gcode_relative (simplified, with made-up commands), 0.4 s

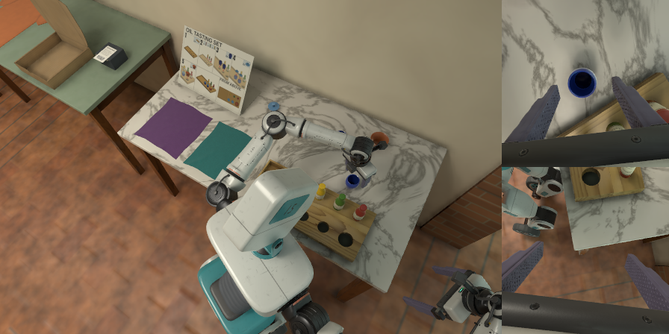R 399 -350 220, -4 42 -91, 100 9 0, 128. L 553 66 108, 19 -1 -98, -6 -100 0, 82. Base. Camera -59 -218 1246, 22 43 -87, 83 -55 -6

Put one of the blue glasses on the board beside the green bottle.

T2 G91 G1 X2.9 Y5.9 Z-16.3 A0.1 B2.8 C0.0 S82.1
